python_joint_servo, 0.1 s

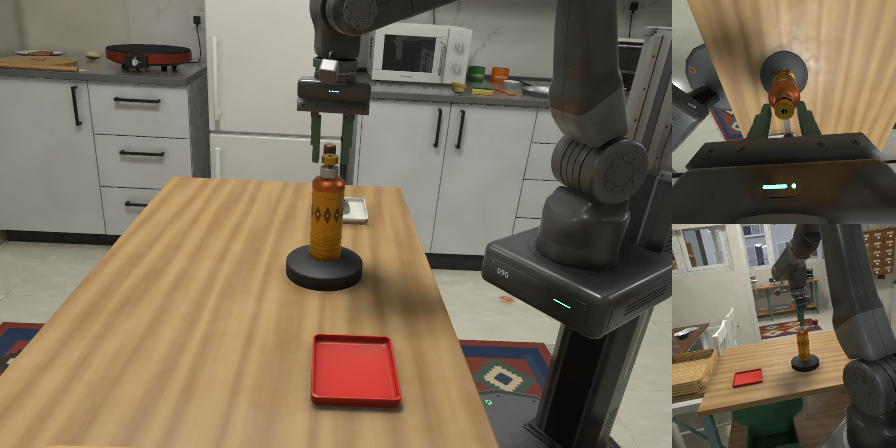R joints 19 28 82 0 70 108, 501 -210 215, 0 0 -100, 80 -60 0, 37. Torso joints 443. Camera 991 470 452, -55 -74 -39, -81 58 6
arm.servo_j([0.330, 0.486, 1.428, 0.004, 1.223, 1.880])
arm.gripper.move(0.037)
torso.move(0.443)

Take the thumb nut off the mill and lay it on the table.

arm.servo_j([0.332, 0.487, 1.425, 0.009, 1.226, 2.368])
